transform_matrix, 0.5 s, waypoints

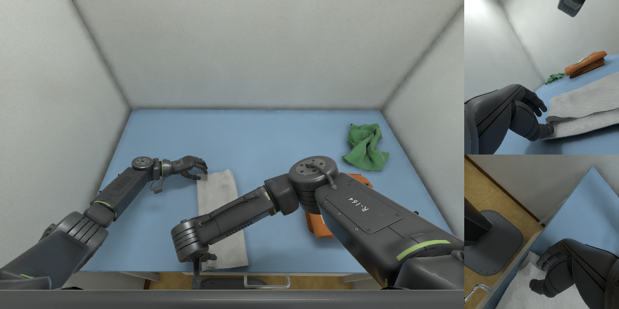R 227 69 832, 0 -58 -81, 9 81 -58, 24, tips 12 21 104, 17 58 105, 3 57 105, -10 58 102, -23 60 91. L 508 115 832, 0 -61 -79, -41 72 -56, 22, tips 13 -22 105, 18 -57 105, 3 -57 105, -10 -57 103, -24 -58 92. Base. Head 0 54. Camera 126 2 1499, 58 0 -82, 0 -100 0
right matrix: -0.996 0.086 0.001 0.227 0.070 0.811 -0.582 0.069 -0.050 -0.579 -0.813 0.832; gripper: 0.024; thumb: 0.012 0.021 0.104; index: 0.017 0.058 0.105; middle: 0.003 0.057 0.105; ring: -0.010 0.058 0.102; little: -0.023 0.060 0.091
left matrix: -0.912 -0.410 0.000 0.508 -0.324 0.719 -0.615 0.115 0.252 -0.561 -0.789 0.832; gripper: 0.022; thumb: 0.013 -0.022 0.105; index: 0.018 -0.057 0.105; middle: 0.003 -0.057 0.105; ring: -0.010 -0.057 0.103; little: -0.024 -0.058 0.092
base: 0.000 0.000 0.000
head: 0.000 0.951

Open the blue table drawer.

right matrix: -0.993 0.116 -0.005 0.220 0.107 0.906 -0.411 0.089 -0.043 -0.408 -0.912 0.842; thumb: 0.013 0.021 0.104; ring: -0.011 0.057 0.102; little: -0.024 0.060 0.092
left matrix: -0.883 -0.470 0.010 0.510 -0.418 0.774 -0.475 0.140 0.216 -0.423 -0.880 0.842; little: -0.023 -0.058 0.092
